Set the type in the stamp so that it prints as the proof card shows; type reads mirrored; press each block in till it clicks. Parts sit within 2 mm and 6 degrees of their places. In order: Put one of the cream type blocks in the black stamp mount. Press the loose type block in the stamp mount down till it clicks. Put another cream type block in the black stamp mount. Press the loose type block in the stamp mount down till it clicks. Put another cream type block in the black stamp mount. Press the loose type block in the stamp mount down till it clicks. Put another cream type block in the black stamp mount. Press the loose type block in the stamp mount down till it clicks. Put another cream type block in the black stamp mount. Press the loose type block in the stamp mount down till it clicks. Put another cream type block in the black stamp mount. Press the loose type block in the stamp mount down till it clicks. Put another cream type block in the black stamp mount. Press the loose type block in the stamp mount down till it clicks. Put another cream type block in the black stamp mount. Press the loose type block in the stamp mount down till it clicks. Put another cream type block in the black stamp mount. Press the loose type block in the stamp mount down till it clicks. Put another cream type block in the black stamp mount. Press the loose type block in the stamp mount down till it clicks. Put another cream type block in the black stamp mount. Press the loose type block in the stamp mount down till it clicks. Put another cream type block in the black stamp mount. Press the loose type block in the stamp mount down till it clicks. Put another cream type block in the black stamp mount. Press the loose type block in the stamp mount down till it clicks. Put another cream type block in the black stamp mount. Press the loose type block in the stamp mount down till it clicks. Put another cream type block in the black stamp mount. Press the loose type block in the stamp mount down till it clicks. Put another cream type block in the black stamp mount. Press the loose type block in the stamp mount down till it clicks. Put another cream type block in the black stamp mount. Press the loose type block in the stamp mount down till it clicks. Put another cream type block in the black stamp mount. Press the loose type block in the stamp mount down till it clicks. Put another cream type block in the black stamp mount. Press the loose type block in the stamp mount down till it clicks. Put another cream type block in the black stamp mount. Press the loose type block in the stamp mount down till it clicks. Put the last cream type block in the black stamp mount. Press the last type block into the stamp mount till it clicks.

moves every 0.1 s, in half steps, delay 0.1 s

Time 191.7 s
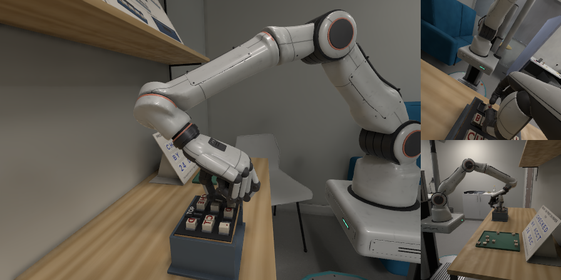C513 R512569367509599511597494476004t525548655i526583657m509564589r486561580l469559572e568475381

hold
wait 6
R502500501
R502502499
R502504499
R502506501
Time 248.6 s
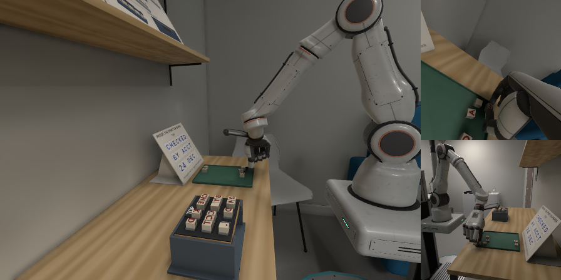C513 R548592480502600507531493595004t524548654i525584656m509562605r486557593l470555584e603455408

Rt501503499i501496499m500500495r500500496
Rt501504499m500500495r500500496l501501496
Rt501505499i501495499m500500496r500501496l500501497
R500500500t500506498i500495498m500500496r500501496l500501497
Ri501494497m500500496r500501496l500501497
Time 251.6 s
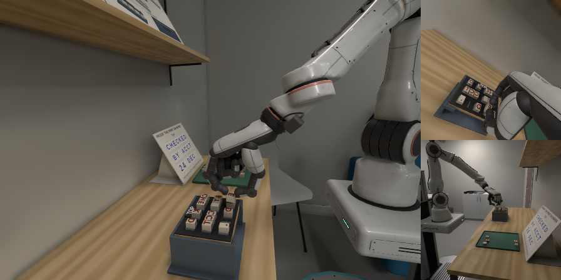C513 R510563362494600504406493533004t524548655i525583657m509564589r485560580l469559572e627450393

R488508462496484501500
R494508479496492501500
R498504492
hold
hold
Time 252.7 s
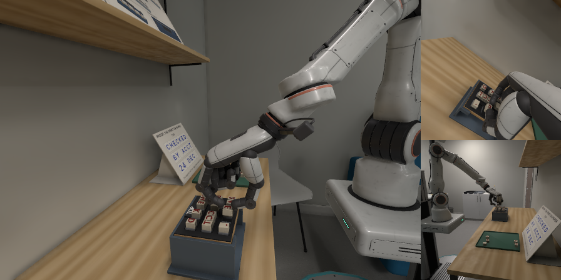C513 R508565356494600501404493526004t524548655i525583657m509564589r485560580l469559572e624450392

hold
hold
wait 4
R500500506495502495500
R498502509489504490500
R496502507490504492500i502492495r500501499
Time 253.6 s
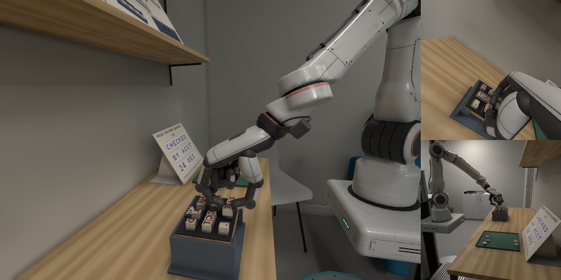C513 R508566356497600498404498527004t524548655i525583657m509564589r485560580l469559572e624450392

R497502505493504496500
R499508502
R501512502
R502512501
R502508501
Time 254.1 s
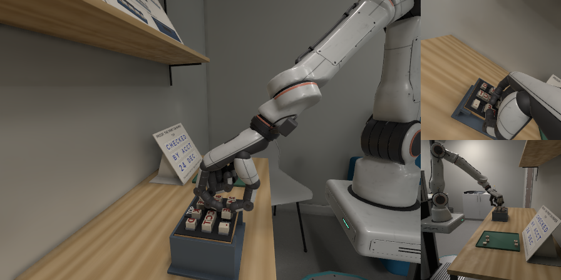C513 R507568356499600494404501529005t524548655i526583656m509564589r486561579l469559572e622451391

R501504502500500500500
hold
hold
R502498501
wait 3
R501498504
hold
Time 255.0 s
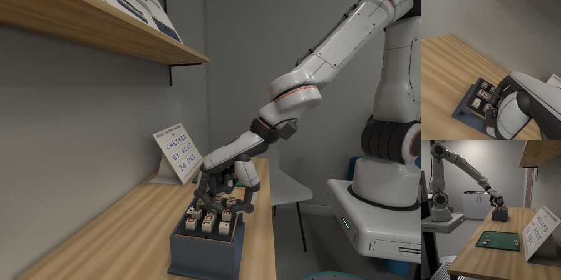C513 R507569357499600495404501529005t524548655i526583656m509564589r486561579l469559572e621451391

hold
hold
R502500499
R502502499
R502504501
R501504502
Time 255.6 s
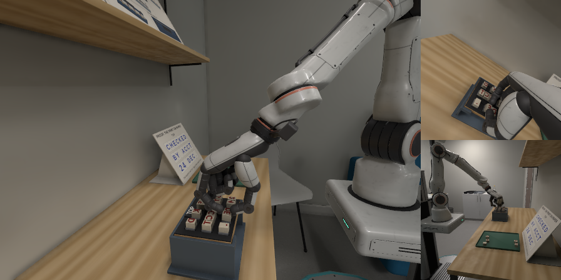C513 R508569357499600495404501529005t524548655i526583656m509564589r486561579l469559572e621451391

R501504502i501493497
R501504502
hold
R501504502
hold
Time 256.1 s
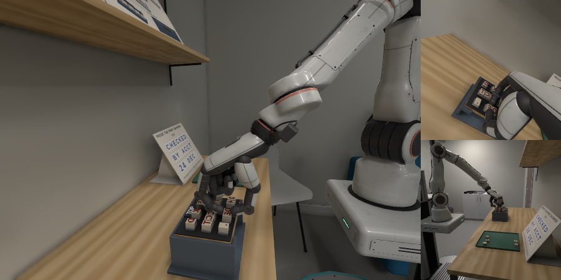C513 R508570357499600495404501529005t524547655i526582656m509564589r486561579l469559572e621451390

hold
R501502502t501505498i500497499
R501498502t500501500i500499500
Rt500499500i500501500
R502494501t500498500i500502500
R506490498508500506500t500498500
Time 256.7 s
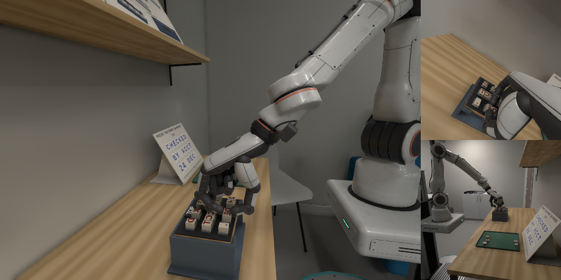C513 R508570357499600495404501529006t524546656i526582656m509564589r486561579l469559572e621451391

R507486496516500512500t500505499i500498501m500497516r500496515l501496513
R503488497t500508499i500496501
R502494499503500503500i500495500
R501500502t500504500i500495500r500500502
Rt500503500i501495500
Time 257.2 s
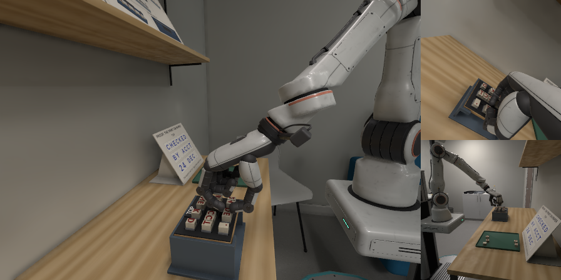C513 R508567356493600502405493529000t524553655i526579657m509561605r486557594l470555585e622451391

R501502502t500503500i501495500
R501502502t500504500
R501504502t500504500
R502506501t500501499i500498499l500500499
R502512501t500502498i500496498m500501498r500500497l501500498
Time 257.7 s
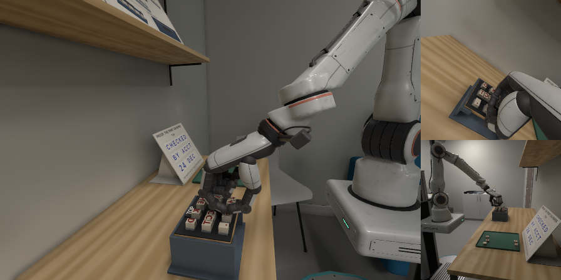C513 R508568356493600502405493529000t524557655i527575658m509561605r486557594l470555585e622451390

R502518501m500500496r500500496l501500496
R503522503t501503499m500500496r500500496
R503524503t501506498i501494498m500500495r500500496l501501496
Rt501507498i501493498m500500495r500500496l501501496
Ri501493498m500500496r500501496
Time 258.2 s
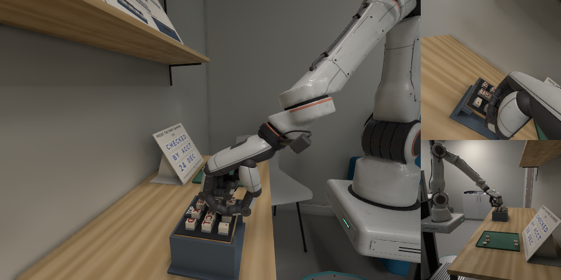C513 R507570356492600501405492529000t524557653i527573655m509562599r486557588l470556579e621451390

Rm500500496r500501496l500501497
Rm500500496r500501496l500501497
Rm500500496r500501496l500501497
R503510503m500501496l500501497
R503498503r499502498l500501498
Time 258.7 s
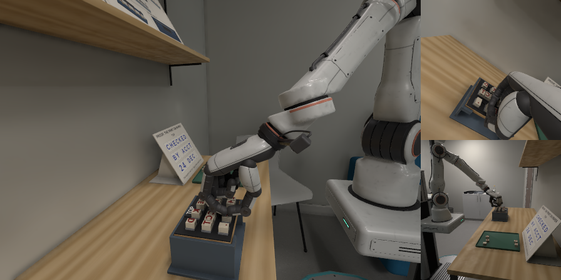C513 R507570356493600501405493529000t524557653i527573655m510562592r486558582l470558574e621451390

R502492508m499502498l500501499
R502488514r499502499l500501499
R497484534m500501499r500502499
R492482556
R490486588500502500500t501502498i500499498m500500503r500500502l501499502
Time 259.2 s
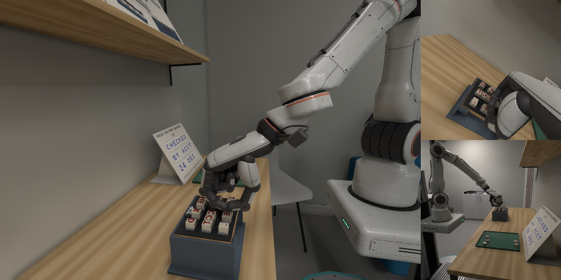C513 R507567361493600502404493529000t524557654i527573657m509564589r486561580l469559572e624450392

R488488611t500494500i499508499m500499505r500499505l501498505
R486492624501504502500t500489501i498515500m499498513r500497512l502496508
R484494624501506502500t500489501m500499507l501497509
R486498626502508501500m500500503
R485500628502508501500m500500503r500500503
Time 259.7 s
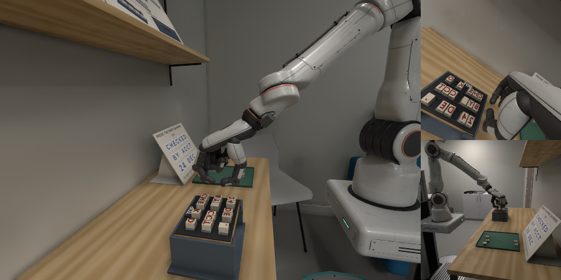C513 R503565392494600501405494532008t524546655i525587656m509563600r486558592l470555582e628450394

R485504630502508501500m500500503l500500502
R485504630502508501500m500500503
R487506630504508501500m500500503
R485506630504506501500
R488510632502506501500
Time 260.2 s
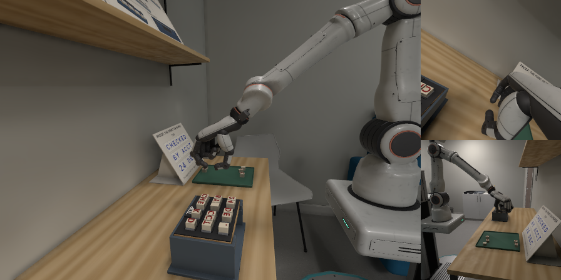C513 R500568425494600501407494537009t524545655i525589657m509562604r486558594l470555585e619451396

R488512634502508501500
R488518632504508501500
R489522629504508501500
R489528629504508501500
R490534623504506501500
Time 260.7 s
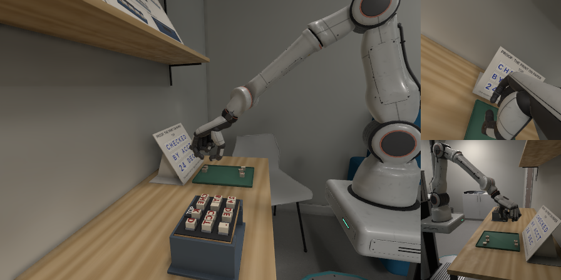C513 R495572460495600501410495542009t524545655i525589657m509562605r486558594l470555585e604455408

R492538602502506501500
R495540580502506501500
R495536549
R497530526
R499520511502502501500
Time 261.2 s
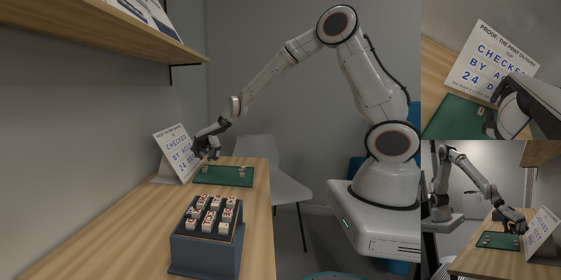C513 R493582482495600502411494545009t524545655i525589657m509562605r486558594l470555585e595461419

R498508501
R499502496
R501500498
hold
hold
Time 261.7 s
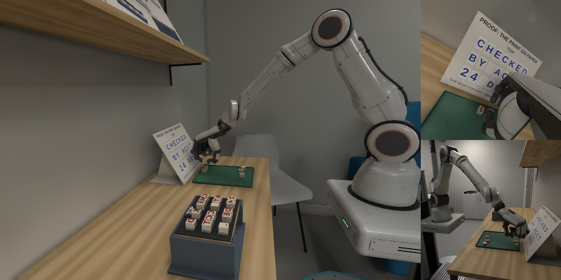C513 R493585483494600503411494546009t524545655i525589657m509562605r486558594l470555585e594461420

hold
R501500498
hold
R500506492
R496512486500498500500
R498520486500496500500
